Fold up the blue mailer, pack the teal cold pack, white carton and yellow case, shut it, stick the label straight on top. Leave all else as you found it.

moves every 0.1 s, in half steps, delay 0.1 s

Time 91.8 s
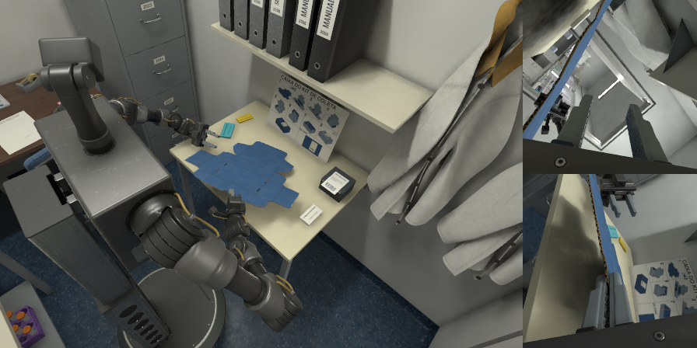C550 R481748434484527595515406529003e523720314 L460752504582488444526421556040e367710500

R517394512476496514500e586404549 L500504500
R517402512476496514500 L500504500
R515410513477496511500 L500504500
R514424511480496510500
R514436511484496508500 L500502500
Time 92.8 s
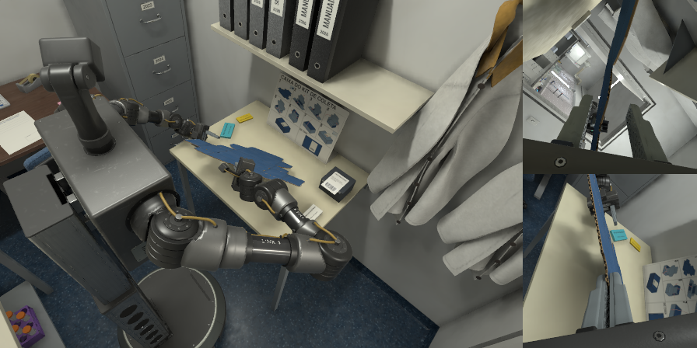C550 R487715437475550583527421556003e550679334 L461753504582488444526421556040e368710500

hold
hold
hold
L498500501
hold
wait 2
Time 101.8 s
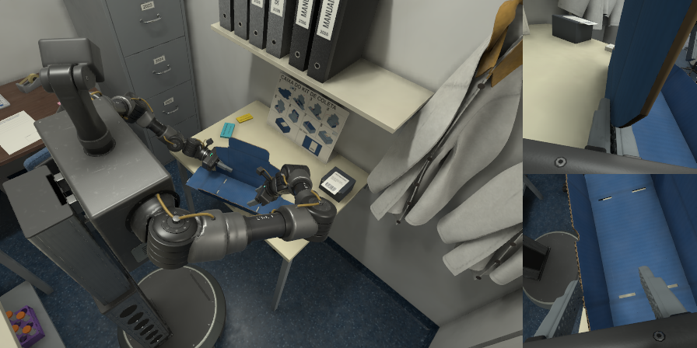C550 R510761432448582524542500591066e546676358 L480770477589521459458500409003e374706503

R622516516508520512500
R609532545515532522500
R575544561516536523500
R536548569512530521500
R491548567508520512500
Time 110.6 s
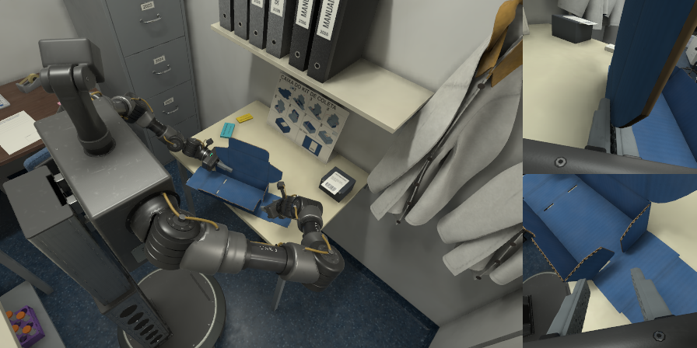C550 R519763427472576558590501543048e546690328 L480770477589520459458500409003e374707503

R471498519496584500500
R470502521497584499500
R474512519497578499500
R477522522499568498500e462550568
R488548521499544498500e465542551
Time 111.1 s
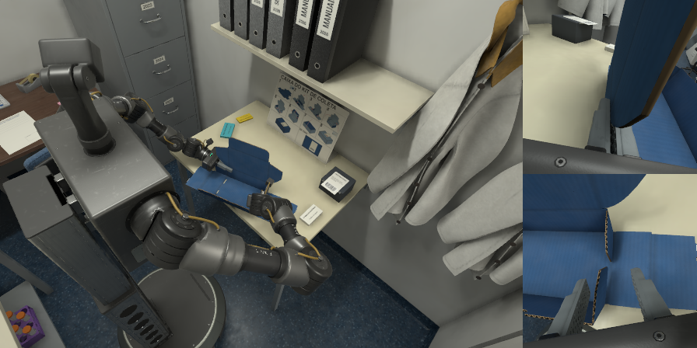C550 R513763432516578560596501474048e538703337 L480770477589520459458500409003e374706503

R497572521497522499500e469538528
R506580522497508499500e474530519
R511574526e479522521
R514550533e485512528
R513528540e487506533
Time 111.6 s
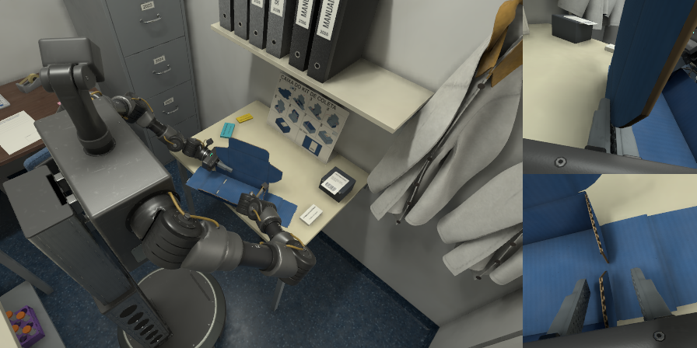C550 R513778437525579556591500458048e533710342 L480770477589520459458500409003e374706503

R513512545e489502537
R514510542e491500536
R510510535
R508508525502500499460
R504506513502500499460
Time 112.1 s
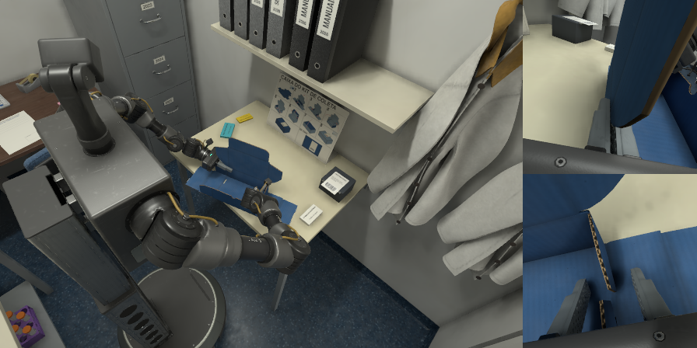C550 R516781447525579556591500459048e530710351 L480770477589520459458500409003e374706503

R503506505502500499460
R502506504502500499463
hold
R501506502499500498500
hold
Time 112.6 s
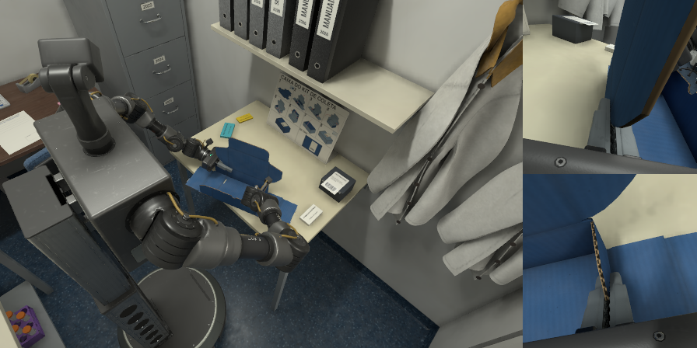C550 R516781448525579556591501459003e530710351 L480770477589520459458500409003e374707503

hold
L502504499500502500517
hold
hold
L501502502500500500500
L499502503500500500540
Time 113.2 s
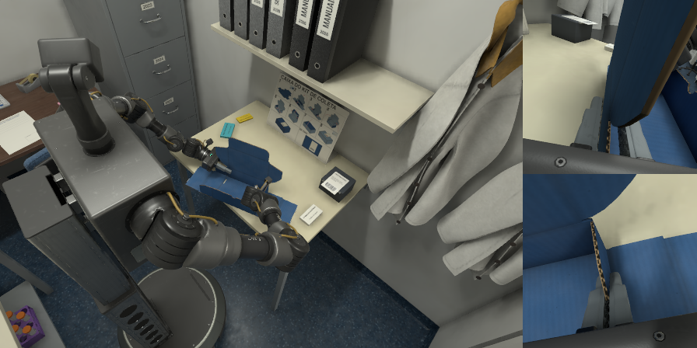C550 R516781448525579556591500459002e530710352 L479770477589521459458500409020e374706503

L487500506501500502540
L470498511501498506532
L442492517504494513500
L426490521508490521500
L437502517511482530500
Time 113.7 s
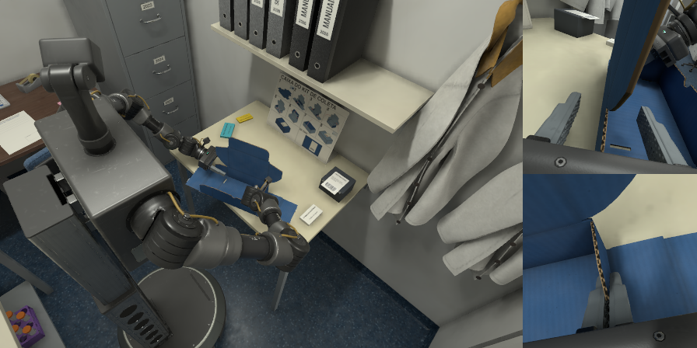C550 R516781449525579556591500459002e530710352 L473769478588526461460500409066e369703505

L461518508511476541500
L487532500512472547500e505472515
L501536497512472547500e530484512
L505532496510478538500e537494507
L502522495508484525500e528502502
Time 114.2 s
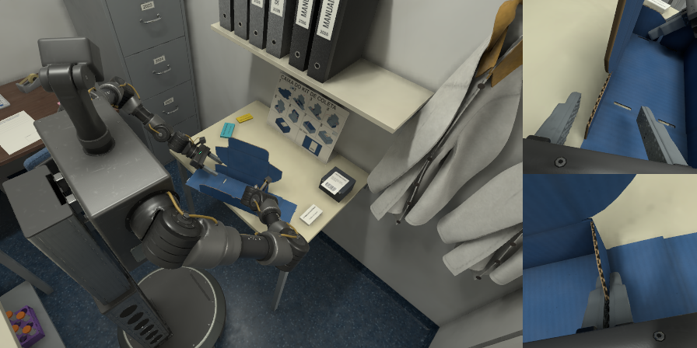C550 R516781449525579556591500459002e530710352 L464774480580558482480498402066e364693510

L488512479503492512500e506504499
L474506461
L474502448
L486500440
L507500437
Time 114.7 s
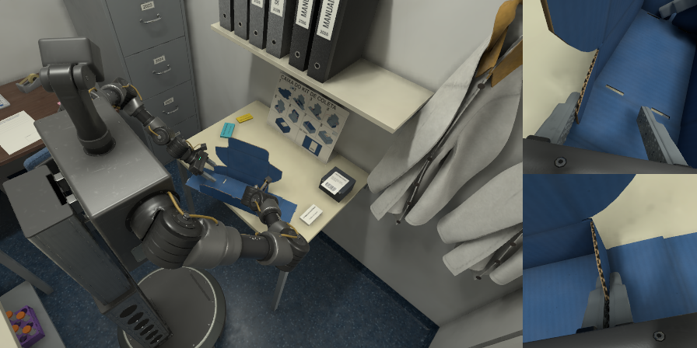C550 R516781449525579556591500459002e530710352 L461777474574567490487500401066e365695509

L524500439
L542500448
L555500462
L561500479
L559500493
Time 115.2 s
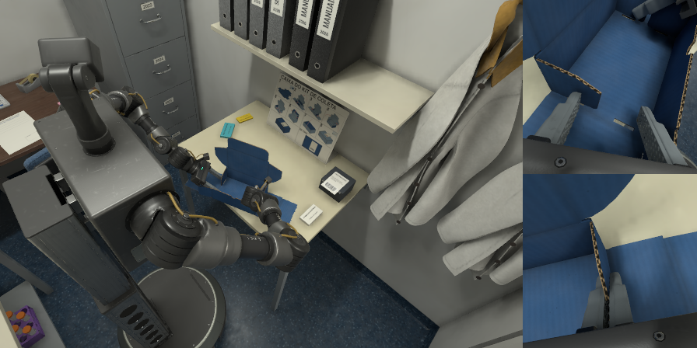C550 R516781448525579557591500459002e530710351 L467777460574567490487500401066e372702506

L552500506
L546500516
L536500523e531488505
L526498521
L510498511
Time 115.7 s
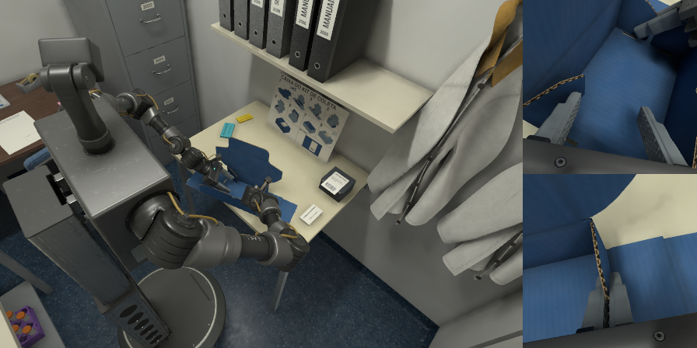C550 R516781449526579556591500458002e530710352 L480777461574567490487500401066e383702505

L495500498
L470502484
L446502477
L420502492
L411498515
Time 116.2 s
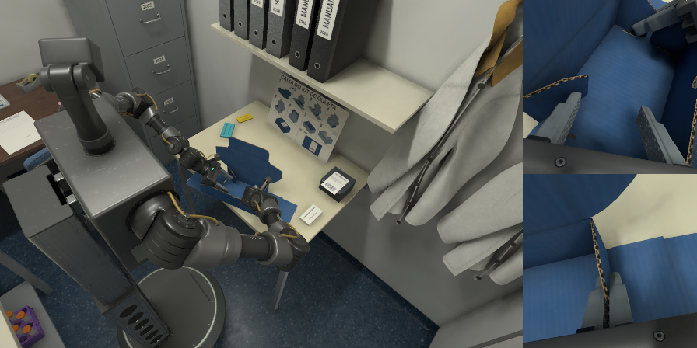C550 R516781449526579556591500458002e530710352 L475777460573567490487500401066e380702505

L423498520500504500500
L443494519500510500500
L435488523500520500500
L414482529500526500500
L403480512500526500500
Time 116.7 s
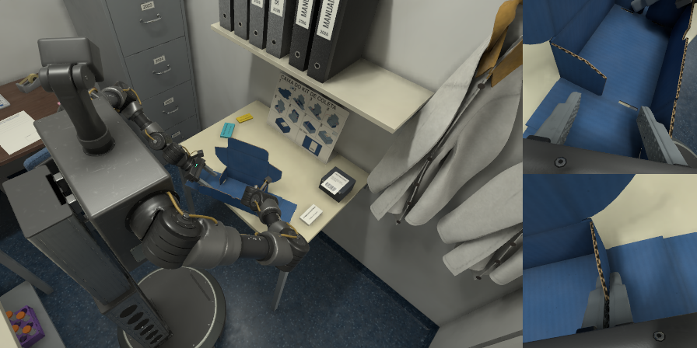C550 R516781449525579556591500459002e530710352 L457776464573567485480500402066e363696509

L411484481500522500500e438458506
L430492439500514500500
L450500407
L466506390498502501500
L486508398
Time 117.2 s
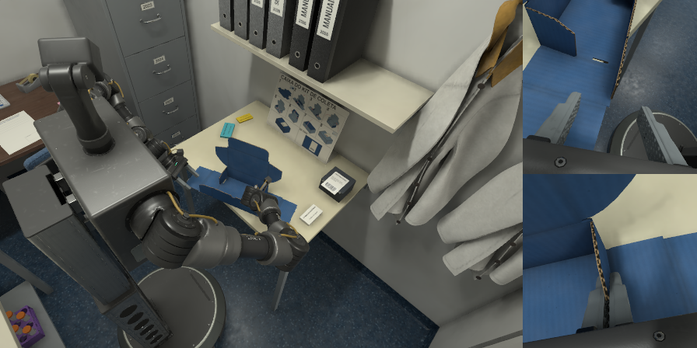C550 R516781449525579556591500459002e530710352 L436772456570567474465500406066e349690508

L515514421
L537518444
L543516465e550538489
L534512483
L525506506
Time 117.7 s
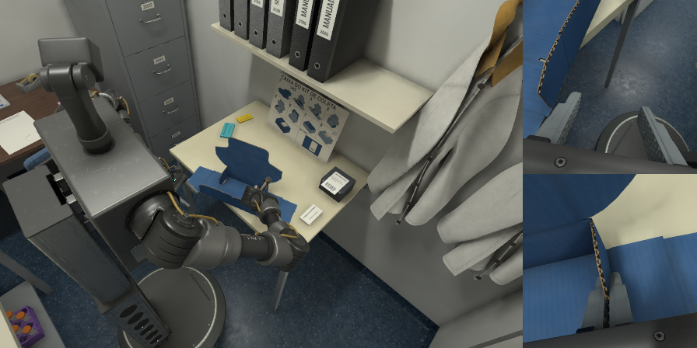C550 R516781449525579556591500459002e530710352 L440776437569567474465500406066e356704503

L520502523
L518500540
L518500551
L527500551
L538500546
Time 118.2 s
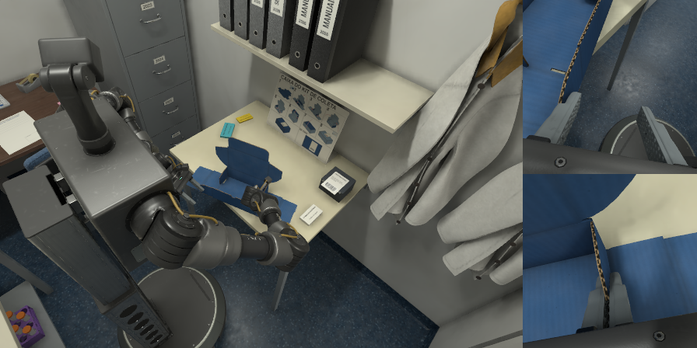C550 R516781449526579556591500458002e530710352 L446776445569567474465500406066e360700506

L552500533
L562498521
L560498504
L553500494e551506499
L544502481
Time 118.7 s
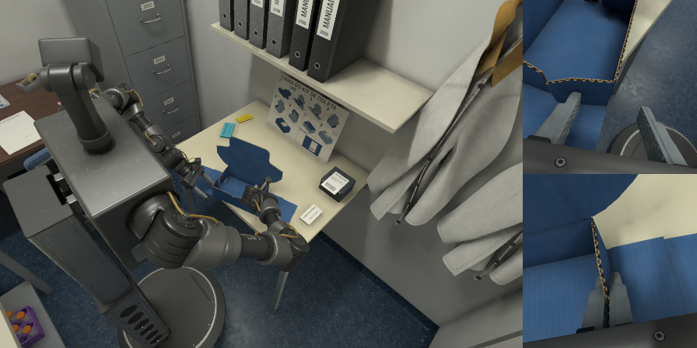C550 R516781449526579556591500458002e530710352 L458776451569567474465499406066e368699507

L540504476500500500460
L526506481500500500460
L514504488500500500460
L507504492500500500468
L506502495500500500475
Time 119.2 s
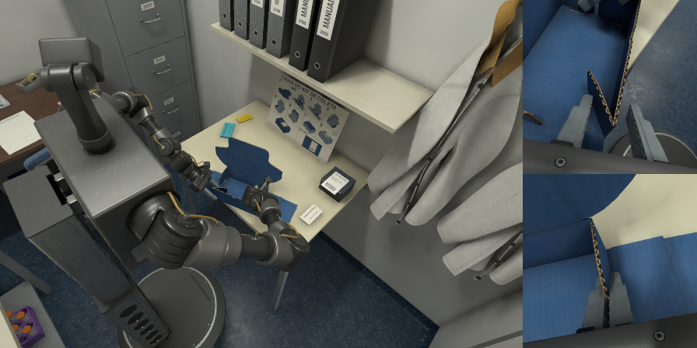C550 R516781448525579556591500459002e530710352 L466777446570567474465500406033e377702506

hold
hold
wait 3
L502500499500500500540
L496498502500500500540
L492496506500500500540
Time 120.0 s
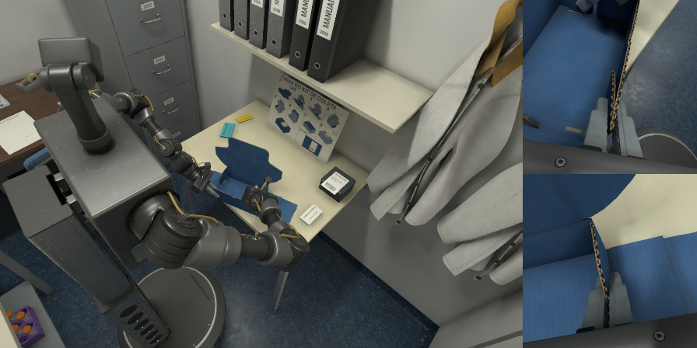C550 R516781449525579556591500459002e530710352 L467778446569567474465500406008e378703505

L488496508500502500540
L480494510500502500540
L448486526
L418478538
L434482530
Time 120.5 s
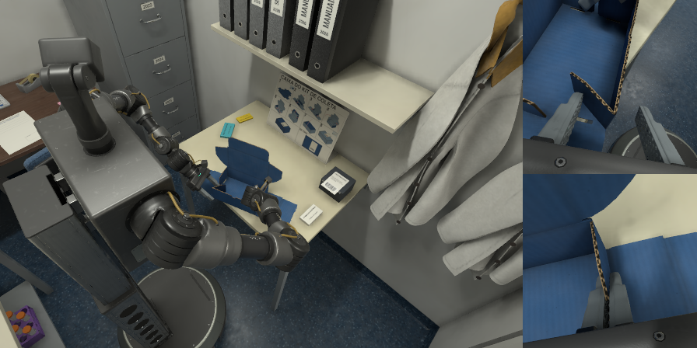C550 R516781449525579556591500459002e530710352 L459775450569567474465500406066e367697508

L474492511
R502506499 L500500500500500500500
hold
hold
hold
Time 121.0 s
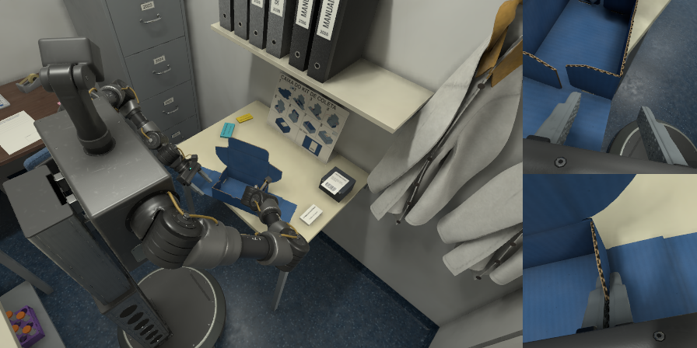C550 R516781449525579556591500459002e530710352 L453773452569567474465500406066e363696509

L483492511500498500460
L467482523500498500460
L443472543496492500460e435452512
L432470562489484501500
R505506506500504500500 L445480587474466502460
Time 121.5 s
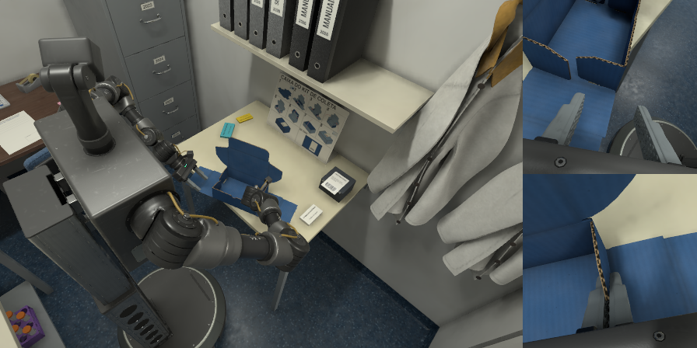C550 R516781448525579556591500459002e530710352 L445769458570567475469498405043e351688510

R511508513500510500500 L472494603460446504464
R521508525500518500500 L493506617449432505500
R530508534500524500500 L504510625445424505500
R533510535502524504500 L507512623443422506500
R528510529505520506500 L506512622444422508500
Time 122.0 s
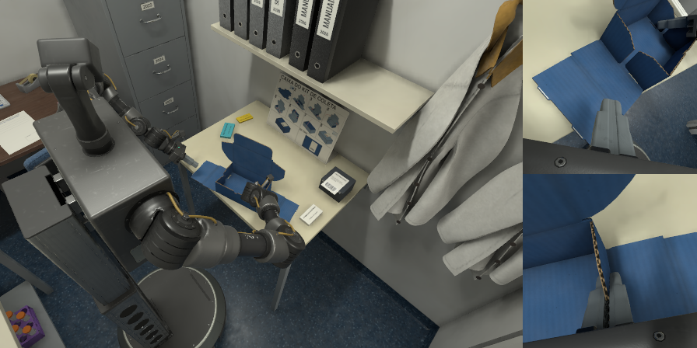C550 R520781454532579552585501447002e526712357 L439769486577562489520460410000e342683509

R519510515506512508500 L507514615447428506500e507494505
R510510506505506506500 L508522598456438506500
R508510503504502505500 L510540566469456504500
L513554531483474502500
R505510502 L516554501494490501500
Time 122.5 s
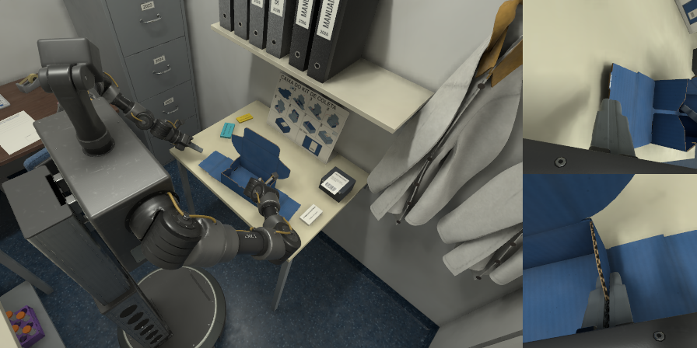C550 R523781456532579553580507441002e525713358 L441774509576565505558435450000e344683510

L526542485
L535524476
L540510472
L535502476
L526500481
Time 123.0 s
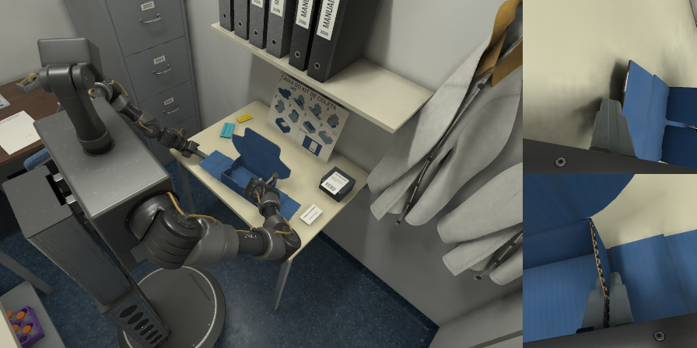C550 R523781456532579553580507441002e525713358 L447782506576565506560434455000e351692509

R497510504500500500500 L522488482
R494510505499500498500 L521474483
R494510505499500498500 L517468489
R493510504499500498500 L513464491
R493510504498500496500 L515454490497502499500
